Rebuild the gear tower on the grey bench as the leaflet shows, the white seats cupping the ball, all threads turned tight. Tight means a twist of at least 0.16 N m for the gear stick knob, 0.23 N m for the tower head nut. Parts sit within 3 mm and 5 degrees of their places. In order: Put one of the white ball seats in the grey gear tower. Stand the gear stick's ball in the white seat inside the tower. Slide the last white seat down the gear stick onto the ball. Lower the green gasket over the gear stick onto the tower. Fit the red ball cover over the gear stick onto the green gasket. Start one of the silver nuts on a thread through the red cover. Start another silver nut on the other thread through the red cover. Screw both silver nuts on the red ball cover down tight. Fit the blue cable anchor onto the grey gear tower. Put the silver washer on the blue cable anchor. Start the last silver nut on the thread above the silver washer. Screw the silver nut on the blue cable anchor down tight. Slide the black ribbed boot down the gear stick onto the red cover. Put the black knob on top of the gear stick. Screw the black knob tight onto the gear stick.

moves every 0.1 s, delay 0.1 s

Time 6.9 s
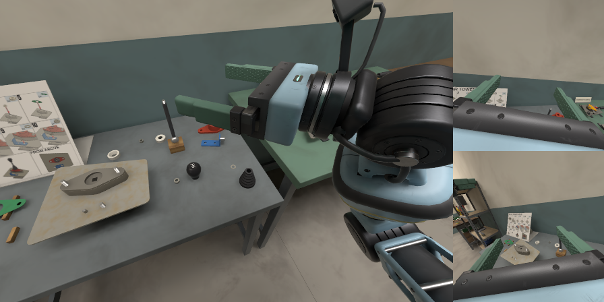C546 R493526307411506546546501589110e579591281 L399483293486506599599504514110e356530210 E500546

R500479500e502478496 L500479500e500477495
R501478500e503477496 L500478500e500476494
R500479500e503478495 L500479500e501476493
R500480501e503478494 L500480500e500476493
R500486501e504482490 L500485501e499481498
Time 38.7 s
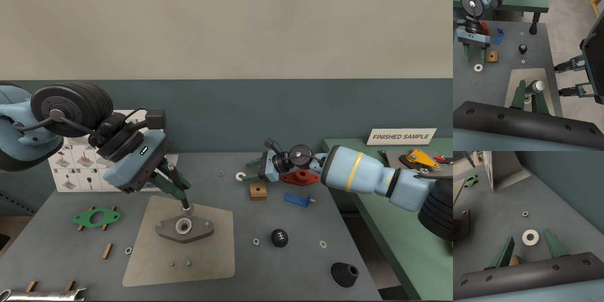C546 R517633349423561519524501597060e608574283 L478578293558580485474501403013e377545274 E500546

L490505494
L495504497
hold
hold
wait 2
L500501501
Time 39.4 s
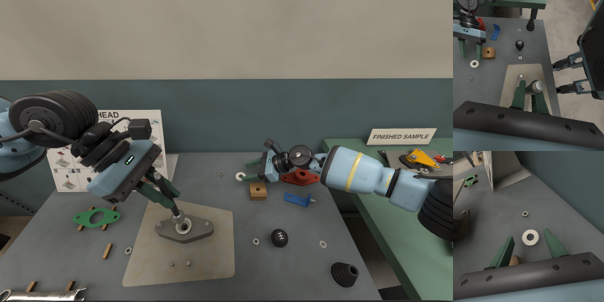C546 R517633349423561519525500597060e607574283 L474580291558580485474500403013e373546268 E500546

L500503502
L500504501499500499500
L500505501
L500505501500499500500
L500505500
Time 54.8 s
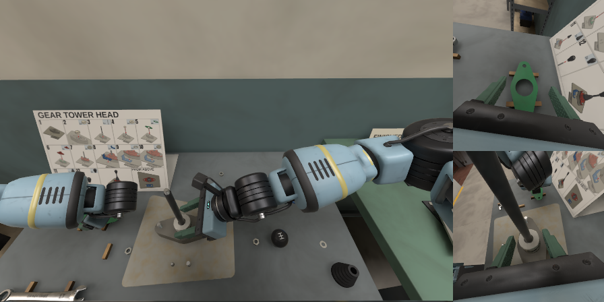C546 R471609292421561499498500600056e588552298 L394632308424564512516500599088e376558271 E500546

R506499500e505496498
R515497500e513491496
R528494503500502500500e527490491
R538493507500506500524e538495485
R540493518500515500500e543510478
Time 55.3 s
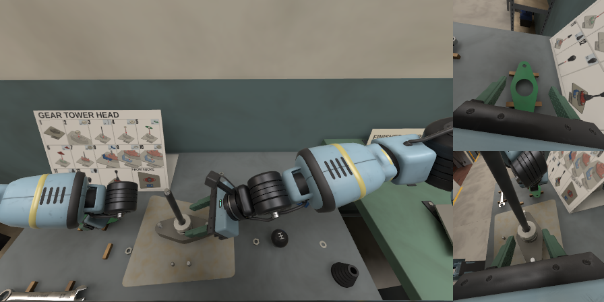C546 R477608292421561499499500600056e594549296 L394633308424564512516500599088e377558271 E500546

R538496528500524499500e541525475
R537498538500532499500e533535474
R536499544500536500500e522534478
R536498545500538500500e513526484
R537499544500539499500e503521491
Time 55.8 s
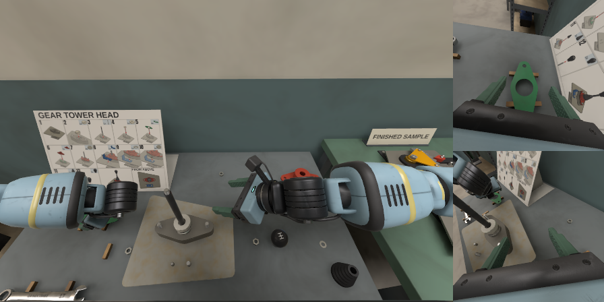C546 R499606311432561540550500586080e613561284 L394633308424564512516500599088e376558271 E500546

R538500542501539499500e497518496
R539503538500539500500e493516500
R541506534500539500500e490515502
R543509529500539499500e487508507
R544511525500539499500e485497512
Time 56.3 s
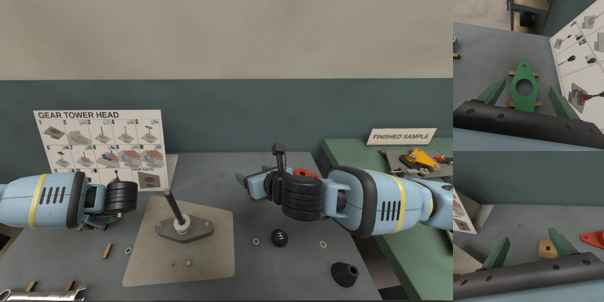C546 R518606330469561573592501539080e613570281 L394633308424564512516500599088e376558271 E500546

R545513522500539499500e484496512
R546515518500539499500e484499511
R546519513499538499500e484494513
R546521510499538499500e483485516
R546519508500538499500e482480516
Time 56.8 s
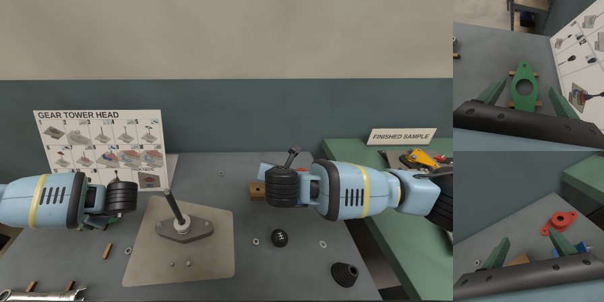C546 R545615341530562573593500462080e606569286 L394633308424564512516500599088e376558271 E500546

R544519506500537500500e483483513
R541518505500534500500e485487511
R535520505499526500500e487490509
R527520506499518500500e490493506
R517516506500510500500e493495504
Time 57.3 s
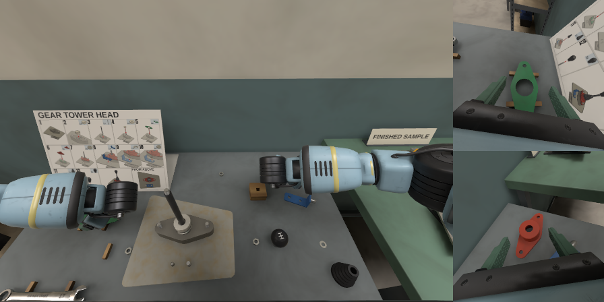C546 R567625345565561544556500417080e598561293 L394633308424564512516500599088e376558271 E500546

R509512503e496497502
R504506501
hold
R500501500
hold
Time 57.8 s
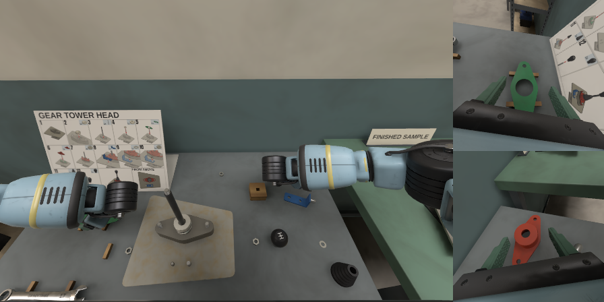C546 R571629347568561541551500414080e596560294 L394633308424564512516500599088e376558271 E500546

L500501500
L498505498
L495510496
L492514497
L492515500
L494512501
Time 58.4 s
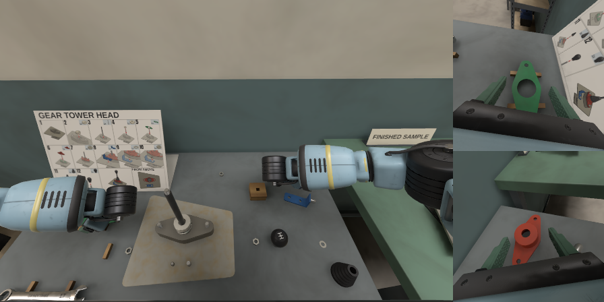C546 R571629347568561541551500414080e596560294 L392637307424564512516500599088e376560270 E500546

L497508501
hold
hold
L500500500501500499476
hold
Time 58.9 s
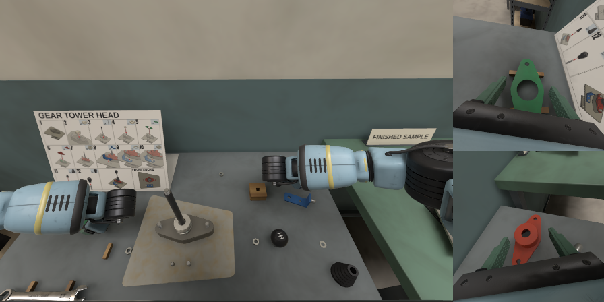C546 R571629347568561541551500414080e596560294 L390640307424564512516500599088e376561270 E500546

L500500500500500500500
hold
hold
hold
L500496500
L501490500
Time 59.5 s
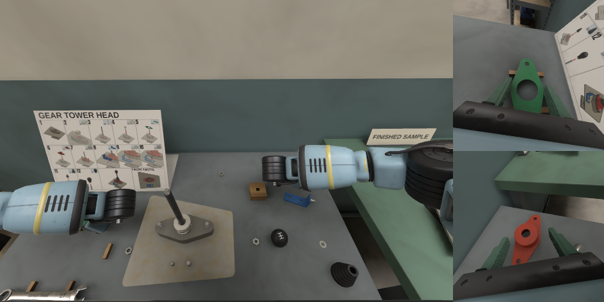C546 R571629347568561541551500414080e596560294 L390640307425564512516500599067e376561270 E500546

L502481502500502500500
L505474505500506500500e496485499
L511469511500512500500
L517468517500519501500
L521468521500524501500
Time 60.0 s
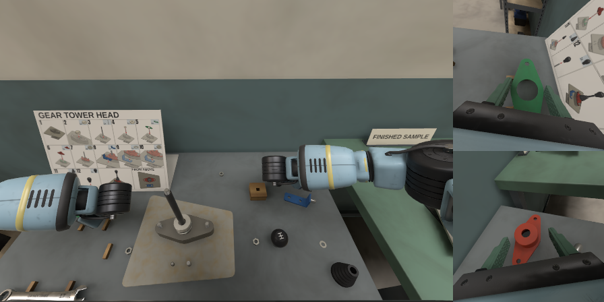C546 R571629347568561541551500414080e596560294 L393629310426565519525500597067e374555269 E500546

L524469523500526500500
L526469524500527500500e496480497
L527469524500528500500e495480495
L527469522500528500500e494481492
L527468521500528499500e491484487
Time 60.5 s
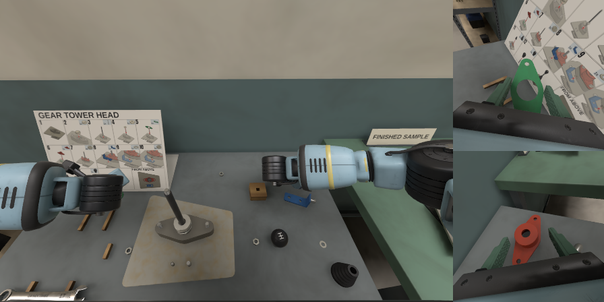C546 R571629347568561541551500414080e596560294 L406612322443565551567500574067e372545267 E500546

L527467520499529499500e491482485
L527468519498529499500
L528467518497529499500
L528467516497530499500
L527466514496530499500
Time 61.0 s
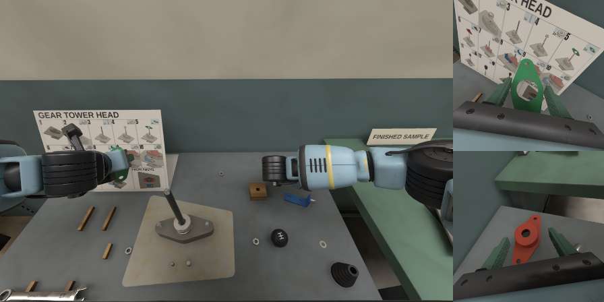C546 R571629347568561541551500414080e596560294 L420595333477568570595501530067e367536260 E500546

Re500500500 L526467511495530499500e496484489
L526468507495530500500e498483491
L525471502496530501500
L524475496498530501500
L523479490499530500500
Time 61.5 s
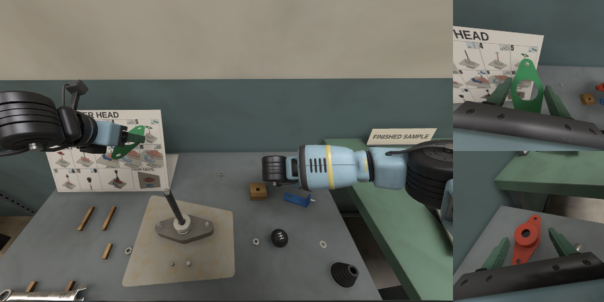C546 R571629347568561541551500414080e596560294 L433580338513573567598500480067e365529254 E500546

L522483484500531500500
L522486478501531500500
L521490471502530499500e495503490
L520493466502530498500e495504490
L519494463502531497500
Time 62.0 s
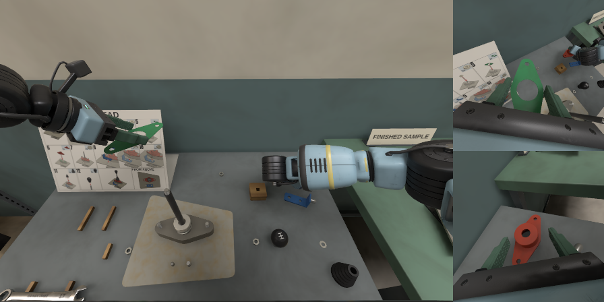C546 R571629347568561541551500414080e596560294 L446569329549573547569500428067e363529250 E500546

L519496461502531496500
L519498459501530496500
L518497459501530496500
L517497461501529496500
L518498463500527497500
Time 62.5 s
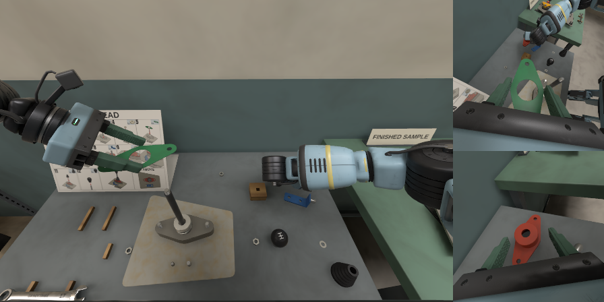C546 R571629347568561541551500414080e596560294 L457567308572568515520500402067e361533247 E500546

L522500469500521498500e507496513
L525502475500516498500
L524503483500509499500
L521503491499504499500
L515502496
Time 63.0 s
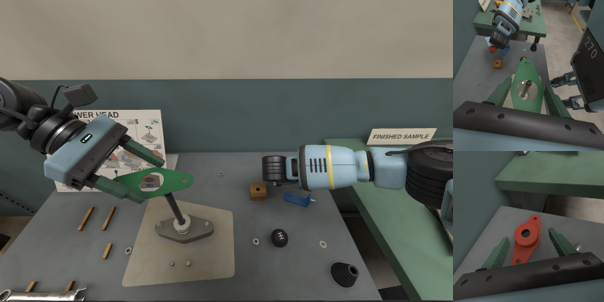C546 R571629347568561541551500414080e596560294 L468567293575565489485500401067e365532254 E500546

L510503498500500500500
L505508499
L501516500
L499529500
L499541501e500512503
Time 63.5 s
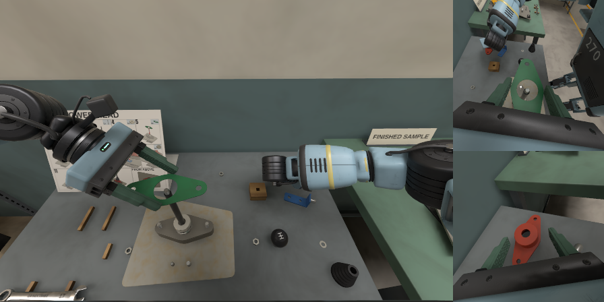C546 R571629347568561541551500414080e596560294 L473571292576564488484500401067e366533258 E500546

L500550501e501515505
L500552501e503518507
L500547500e502516506
L500539500
L500527500
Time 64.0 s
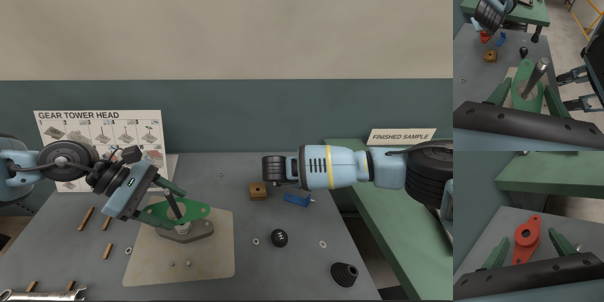C546 R571629347568561541551500414080e596560294 L473596292576564487484499401067e367541261 E500546

L500516500
L499507500
L500502501
hold
L500500500
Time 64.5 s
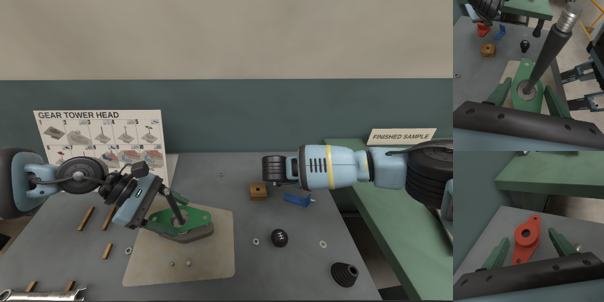C546 R571629347568561541551500414080e596560294 L473604292576564488484500401067e368545262 E500546

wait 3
L500501500
L500503499
L500505499
L501505499
L501505500501501500500
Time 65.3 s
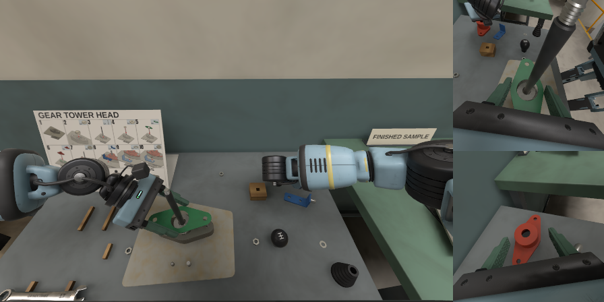C546 R571629347568561541551500414080e596560294 L473605291576564488484500401067e368545262 E500546

L500505500
L500505500500500500500
L500505500
L500506500
L500506500
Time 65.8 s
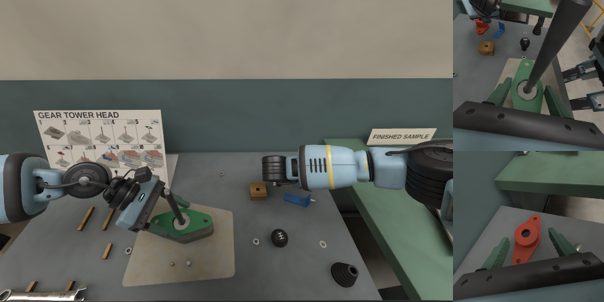C546 R571629347568561541551500414080e596560294 L474608291575564488484500401067e369547263 E500546

L500505500
L500505500
L500505500
L500505500
L499506500
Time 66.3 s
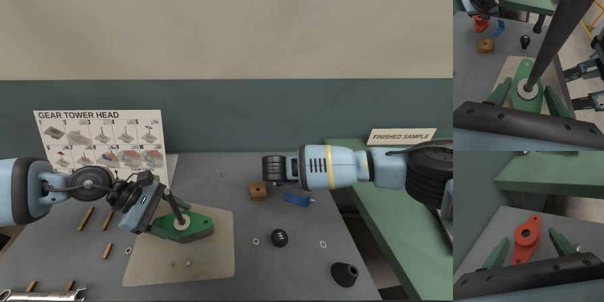C546 R571629347568561541551500414080e596560294 L474611291575564488484500401067e369548263 E500546

L499506500
L499506500
L499505500
L499505500
L499506500
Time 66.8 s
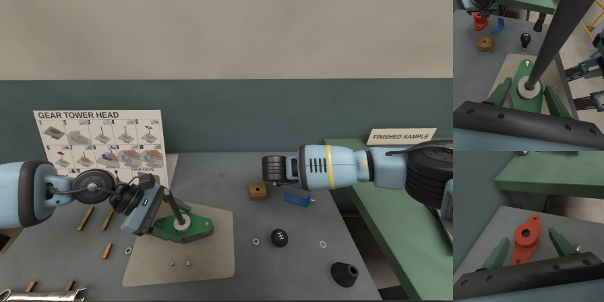C546 R571629347568561541551500414080e596560294 L474614291576564488484500401067e369549263 E500546

L499505500
hold
hold
hold
L499500501500500500515
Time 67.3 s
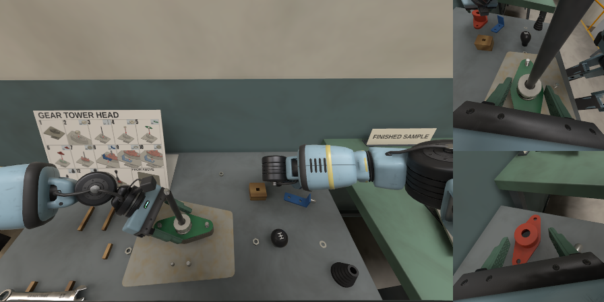C546 R571629347568561541551500414080e596560294 L474615291576564488484500401067e370550264 E500546

hold
hold
hold
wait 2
L496498500
L490495501
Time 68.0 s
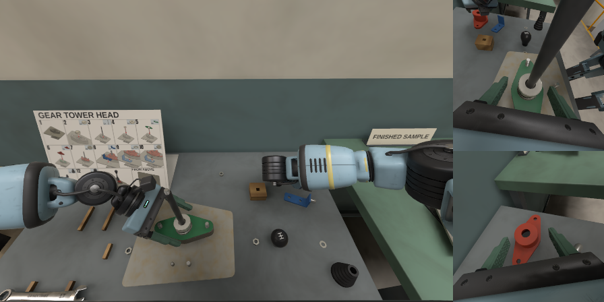C546 R571629347568561541551500414080e596560294 L473615291576564487484500401082e370550264 E500546

L481492503e491495486
L473488506500499500500e487491480
L468483510500495501500e485491474
L467478515500491503460
L471472520500484505460
